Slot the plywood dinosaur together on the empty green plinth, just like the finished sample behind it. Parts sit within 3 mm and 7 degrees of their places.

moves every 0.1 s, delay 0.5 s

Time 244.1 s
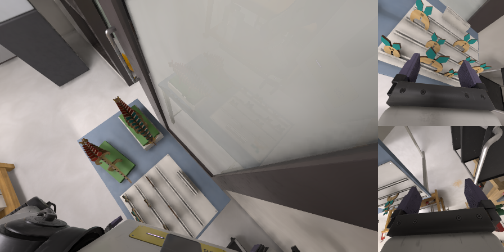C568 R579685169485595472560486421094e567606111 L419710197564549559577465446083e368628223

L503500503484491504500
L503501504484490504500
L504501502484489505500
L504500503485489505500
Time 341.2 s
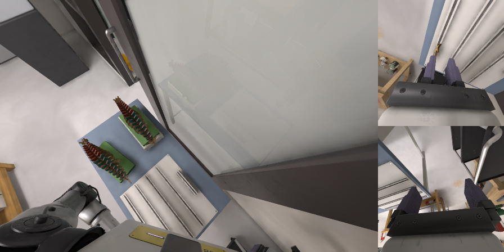C568 R579685169486595472560486421094e567606111 L452704178488598488559517579024e392646234

L500516500
hold
L500502501
hold
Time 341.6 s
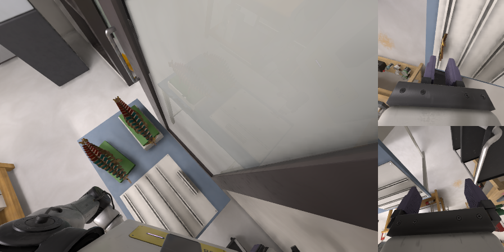C568 R579685169486595472560486421094e567606111 L457718169485598487572519566024e405652228

hold
L499505499
L498512498
L496522497e506503499
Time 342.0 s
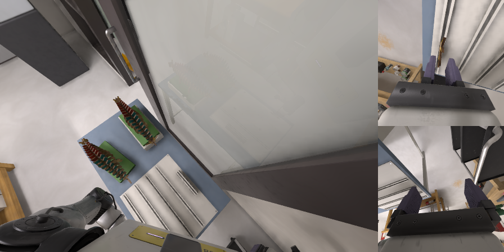C568 R579685169485595472560486421094e567606111 L457722169486598487572520567024e406653228

L495528497
L496525498
L497517498
L498508499
hold
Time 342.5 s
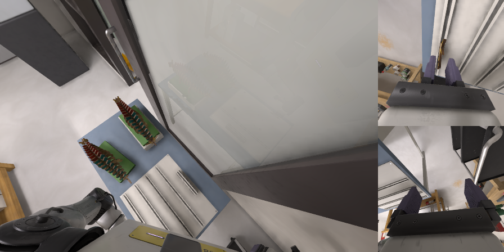C568 R579685169485595472560486421094e567606111 L456726168486598487572520567024e407653227

hold
L500500500500500500476
hold
hold
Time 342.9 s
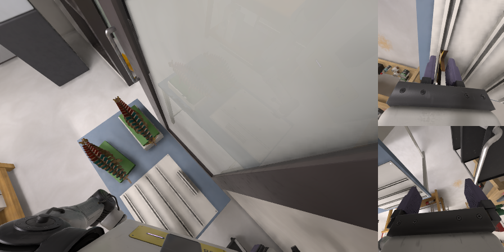C568 R579684169485595472560486421094e567606111 L455735167486598487572519567024e409654226

hold
hold
hold
hold
hold
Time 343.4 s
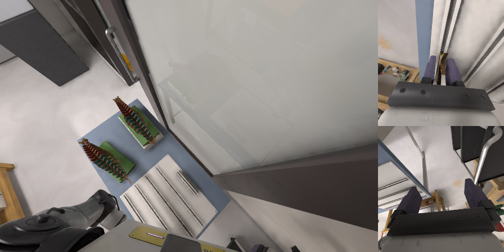C568 R579685169485595472560486421094e567606111 L455735167486598487572519567023e409654226

hold
hold
L501495501
L502488502
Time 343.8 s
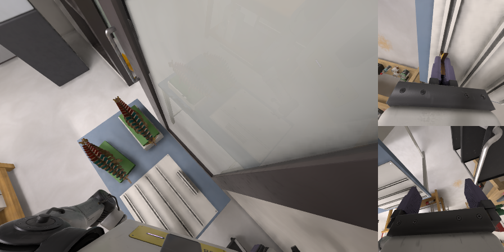C568 R579685169485595472560486421094e567606111 L455735167486598487572519567006e409654226

L501479505500498500500
L500471510501495500500
L494468520502490501500
L489469528503486501500
L485474532504483501500e469483516
L484478531504481501500e469482515
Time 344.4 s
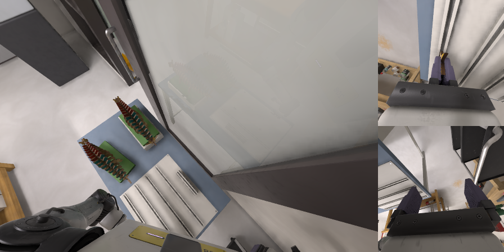C568 R579685169485595472560486421094e567606111 L455730168486598486571519567006e407653227

L484483531504481501500
L483486531504482500500
L483488531504482500500
L483489530504481500500
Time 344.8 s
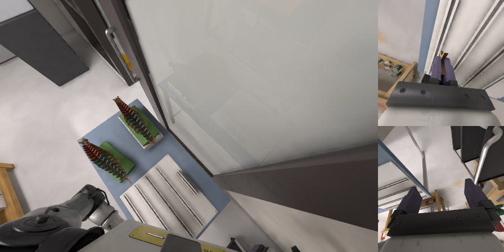C568 R579685169485595472560486421094e567606111 L452718177487598487560518578006e399650231

L483490530503481500500
L482491529503482500500
L483491530503482500500
L483491530503482500500
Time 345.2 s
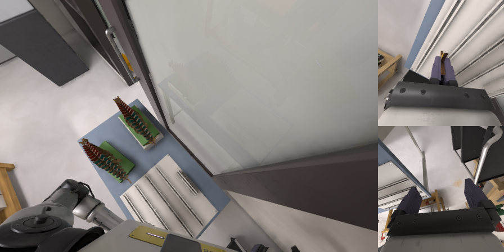C568 R579685169485595472560486421094e567606111 L444711192490599490533513593006e383640237

L483492530503481500500
L482492529503481500500
L483491529503482500500
L483491530503482500500e484475509
